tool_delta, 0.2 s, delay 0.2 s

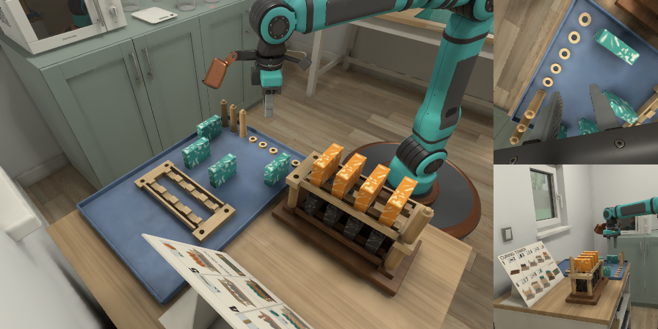R 52 449 676, 0 100 0, 6 0 -100, 35. Camera 1436, -1 70 71, 100 1 0

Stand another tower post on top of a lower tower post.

R449410538500500501500
